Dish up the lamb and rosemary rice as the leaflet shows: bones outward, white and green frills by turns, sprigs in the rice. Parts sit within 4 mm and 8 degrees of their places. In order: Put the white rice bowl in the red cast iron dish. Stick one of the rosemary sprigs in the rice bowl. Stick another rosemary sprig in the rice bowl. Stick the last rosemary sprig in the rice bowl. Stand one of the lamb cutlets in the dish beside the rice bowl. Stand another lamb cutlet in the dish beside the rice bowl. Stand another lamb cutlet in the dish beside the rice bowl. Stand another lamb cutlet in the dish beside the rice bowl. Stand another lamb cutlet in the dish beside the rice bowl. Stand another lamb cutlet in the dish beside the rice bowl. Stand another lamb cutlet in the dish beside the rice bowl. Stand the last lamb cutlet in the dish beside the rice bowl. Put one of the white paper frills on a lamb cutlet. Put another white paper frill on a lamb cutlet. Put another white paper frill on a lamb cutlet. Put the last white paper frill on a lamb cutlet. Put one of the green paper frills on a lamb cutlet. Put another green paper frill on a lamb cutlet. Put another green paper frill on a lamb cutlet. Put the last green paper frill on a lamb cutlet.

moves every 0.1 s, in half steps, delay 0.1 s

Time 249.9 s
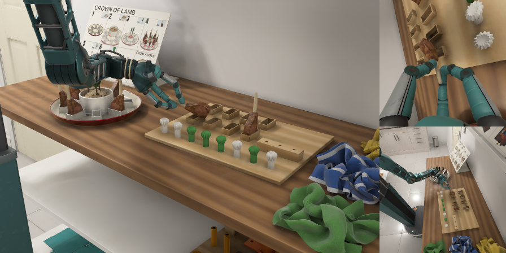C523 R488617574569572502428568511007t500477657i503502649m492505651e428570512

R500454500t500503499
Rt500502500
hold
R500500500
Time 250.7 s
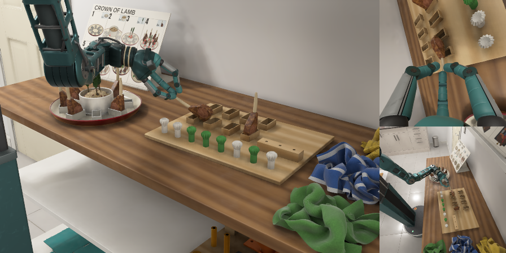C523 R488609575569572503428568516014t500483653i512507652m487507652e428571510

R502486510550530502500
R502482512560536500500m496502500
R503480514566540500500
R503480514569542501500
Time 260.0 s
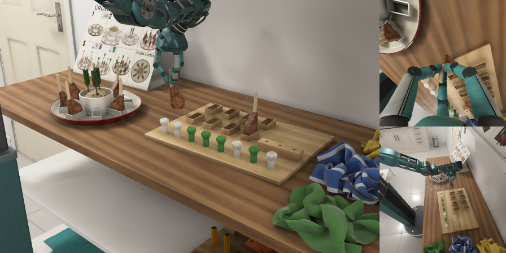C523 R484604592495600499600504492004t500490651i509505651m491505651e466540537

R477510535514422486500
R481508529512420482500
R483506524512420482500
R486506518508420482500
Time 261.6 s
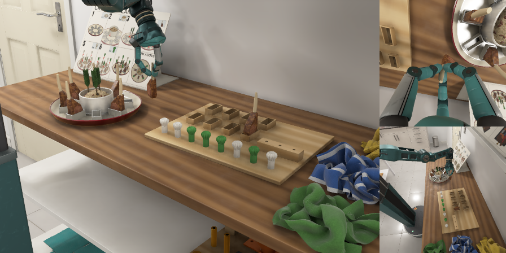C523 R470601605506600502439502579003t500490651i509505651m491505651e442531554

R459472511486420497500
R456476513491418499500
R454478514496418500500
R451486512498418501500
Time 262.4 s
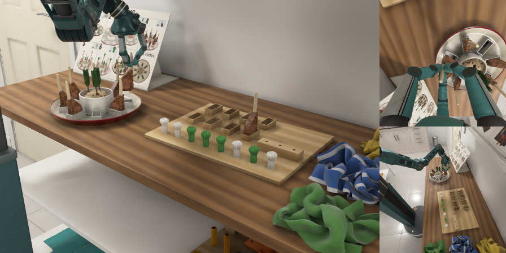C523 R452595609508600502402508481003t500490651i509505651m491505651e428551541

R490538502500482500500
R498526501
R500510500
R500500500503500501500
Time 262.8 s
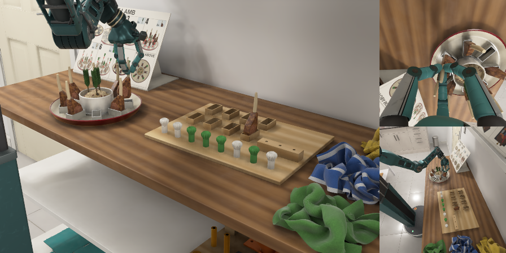C523 R450601610508600502405508469003t500490651i509505651m491505651e427555537

hold
hold
hold
R500502500499504498500
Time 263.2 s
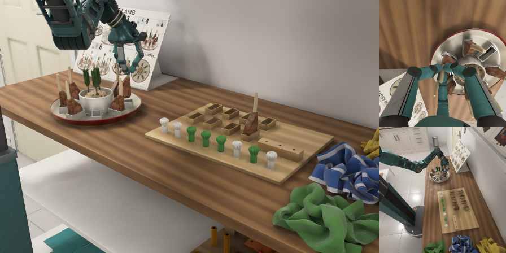C523 R450601610508600504405508469003t500490651i509505651m491505651e427555537

R500506500497506499500
R500508500i475487482
R503510501i475487482
R502512499i475487482
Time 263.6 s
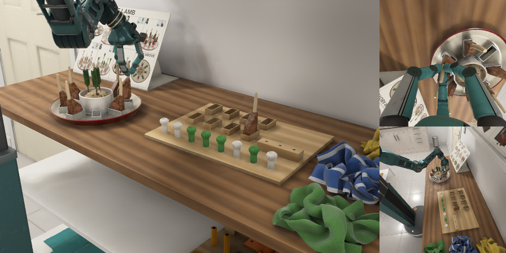C523 R450603610508600502405509471003t500490651i509505651m491505651e427554538

R500512500i475487482
R499512498i475487482
R500512500i475487482
R500512500i475487482
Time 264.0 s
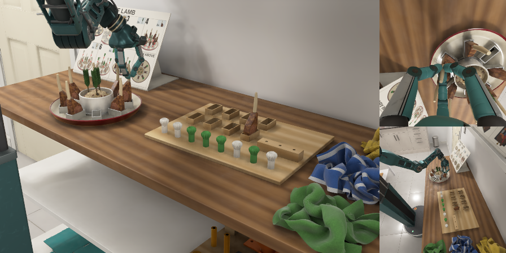C523 R450605610508600502405508471003t500490651i509505651m491505651e427555537

R500510500i475487482
R500510500i475487482
R500512500i475487482
R500512500i475487482
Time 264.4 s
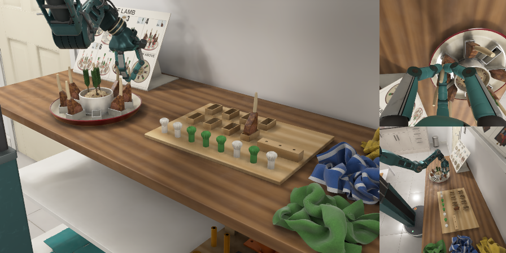C523 R450608610508600502405508471003t500490651i509505651m491505651e427555537

R500512500i475487482
R499512498i475487482
R500512500i475487481
R499510498i475488482
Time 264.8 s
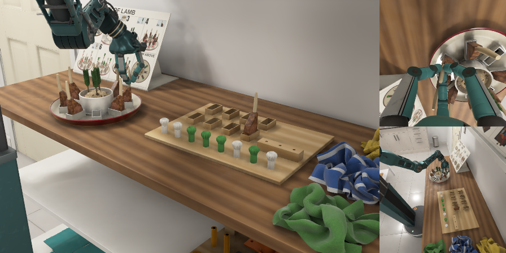C523 R450610610508600502405509471003t500490651i509505651m491505651e427555537

R500500500500500500500i475488482
R500500500i475488482
Ri475488482
Ri475488482
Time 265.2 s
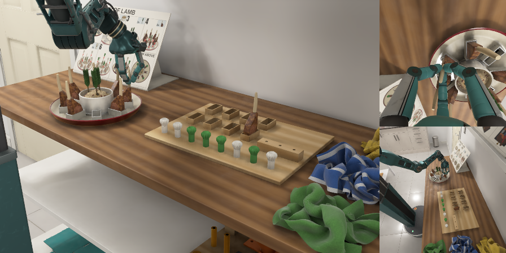C523 R450610610508600503405509471003t500490651i509505651m491505651e427555537

Ri475488482
Ri475488482
Rt500514492i480490486m520489486
Rt500506497i492496495m508496495
Rt500499500i501500500m499500500
Rt500499500
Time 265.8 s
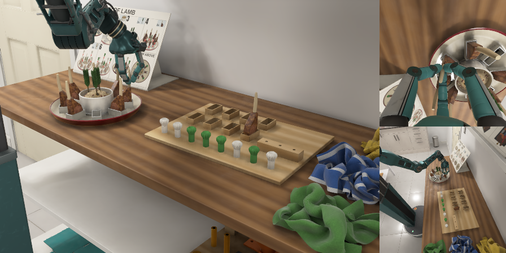C523 R450610610508600503405509471005t500489651i509505652m491505652e427555537

Rt500498500i501501500m499501500
Rt500498500i501501500m499501500
Rt500496500i503502500m497502500
hold
Rt500498500i503502500m497502500
Rt500499500
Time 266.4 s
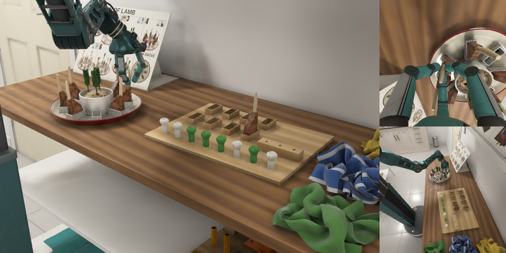C523 R450610610508600503405509471013t500484652i513507652m487507652e427555537

Rt500499500i502501500m498501500
Rt500498501
Rm499501501
Ri501501501
hold
R499498498t500498500i503501501m498501500
R499484498t500494500i505503500m495503500
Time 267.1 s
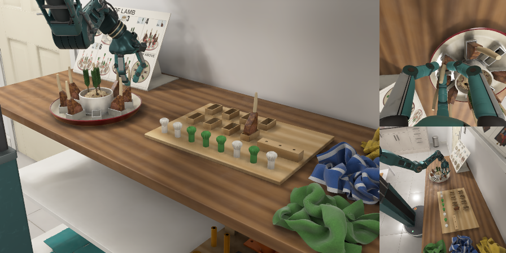C523 R450610610508600503405509471020t500482652i516509653m484509653e427555537

R500466500
R500450500
R502442499
R509434495498504501500
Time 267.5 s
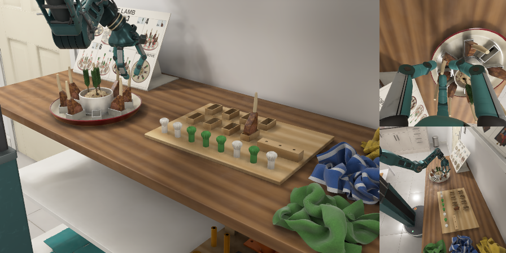C523 R450602610508600503405509471031t500476653i520512653m480512653e427555537

R523430487498508501500
R549434472496518501500
R576440458494530502500
R599452447493540505500
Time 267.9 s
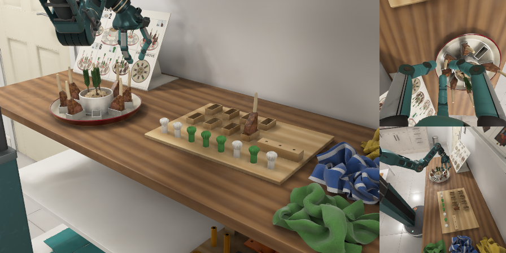C523 R457589606508600501402508480031t500476652i521512653m479512653e429553539

R613464437493546505500
R619478430495548504500
R618482429496548501500
R617488427497550499500
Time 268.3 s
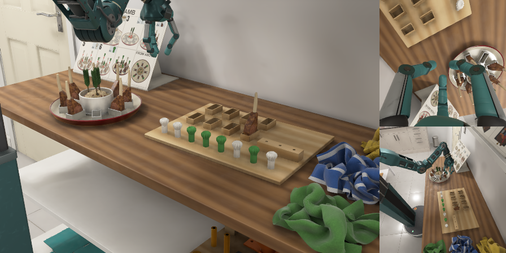C523 R480582593504600496401504512031t500476652i521512653m479512653e441551539

R617490427499550498500
R617494427501550497500
R617494427505548496500
R616498423509550495500
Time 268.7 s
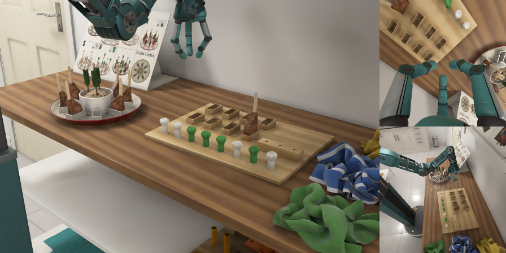C523 R504580578503600495411505545031t500476652i521512653m479512653e454549536

R613500422510552494500
R611504421512554493500
R605508423515556494500
R595518425517560494500
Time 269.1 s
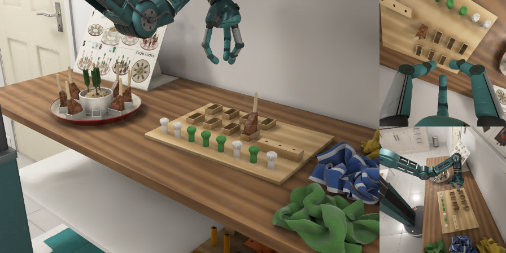C523 R527580562506600502434503575031t500476652i521512653m479512653e468546529

R585524431519564493500
R562538444516558496500
R542544458512548498500
R521546477508530499500
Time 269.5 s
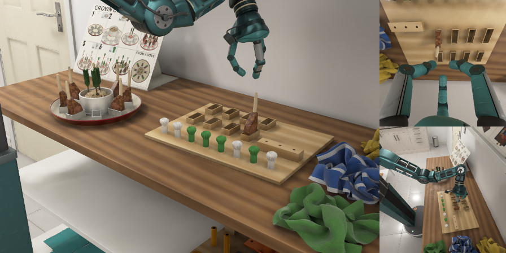C523 R543587549511599510470494595031t500476653i521512653m479512653e478543522

R509542490504516499500
R502528499
R500512500
hold
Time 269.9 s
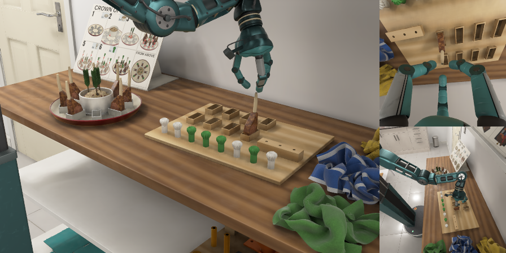C523 R545594547513598511480491598031t500476653i521512653m479512653e480543520

R500500500500500500500
R500498500
R500502500t500502500i498499500m503498500
R499526498t500505500i495497500m505497500
R499554498t500505500
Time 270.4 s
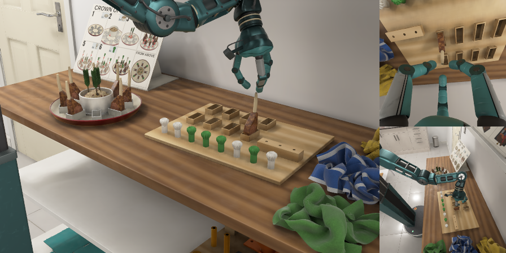C523 R545594547513598511480491598031t500476652i521512653m480512653e480543520

R499566498498502501500t500505500i495497500m505497500
R500560500t500505500i495497500m505497500
R500538500t500505500i495497500m505497500
R500516500t500505500i495497500m505497500
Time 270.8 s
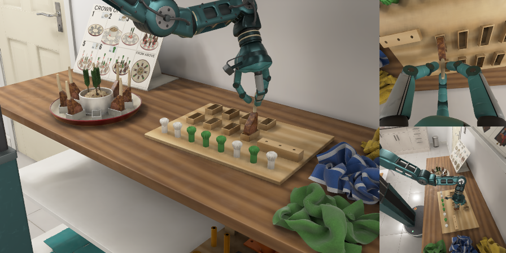C523 R545605547513599510481492598018t500483653i515509653m485508653e480542520

R500502500t500505500i495497500m505497500
Rt500505500i495497500m506497500
Rt500505500i499499499m502499499
Rt500507496i490494494m510494493
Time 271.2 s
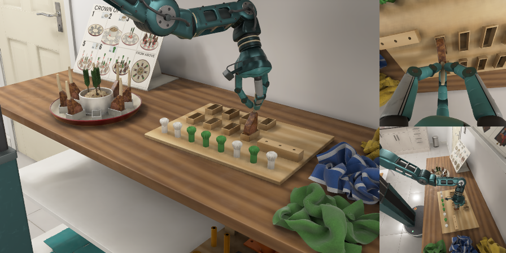C523 R545607547513599511481492598008t500488653i511506654m490506654e480542520

Rt500514491i480489486m520488485
Rt500520486i472484478m528484478
Ri473485480m527485480
Rt500519488
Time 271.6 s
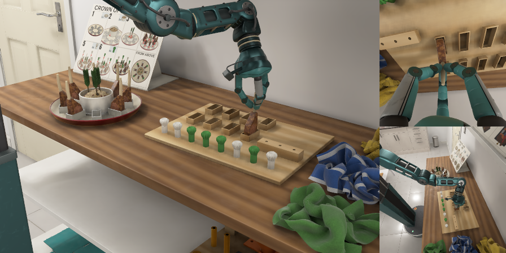C523 R545608546513599510481492598004t500490652i509505652m491505652e480542520

Rt500518489
hold
hold
R500482500
R498464501500498500500
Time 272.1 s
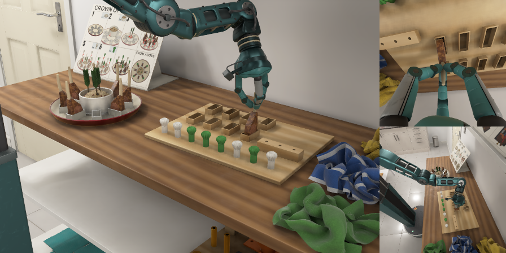C523 R545607546513599510481492598003t500491651i509505652m492505652e480542520

R490452502500492500500
R473452502497484503500
R446460504495470504500
R420472505494460502500
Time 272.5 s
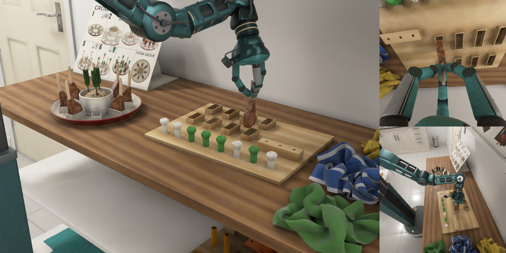C523 R542598547511599510474493596003t500491651i509505652m492505652e478545519

R402490508499458496500
R395502511503466492500
R397514512513480489500
R406518511525496486500i473485480m526486481
